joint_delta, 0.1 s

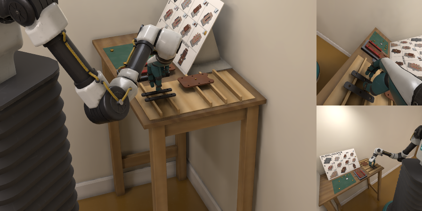R joints 8 25 106 50 -83 -37, 447 -271 47, 0 0 -100, 67 74 0, 20, tips 15 29 124, 24 64 125, 6 65 125, -10 40 66, -22 39 59. Torso joints 438. Base. Camera -885 -1052 851, 75 44 -50, 48 -87 -4

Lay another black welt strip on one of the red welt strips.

R499489480493511480501t500499500i500500500m500499500r500500499l500500500 B500500500
